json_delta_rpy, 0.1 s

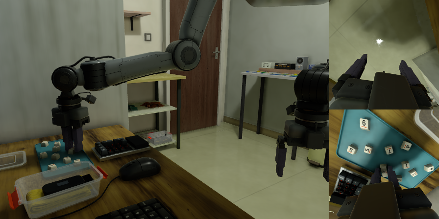R 303 -640 22, 0 0 -100, -6 -100 0, 23. L 321 -11 19, 0 0 -100, 0 -100 0, 94. Base. Camera 910 -208 308, -94 -23 -24, -23 97 -1

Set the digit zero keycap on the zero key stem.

{"right": {"position": {"x": 0.0, "y": 0.2, "z": -0.6}, "grip": 0.14}}
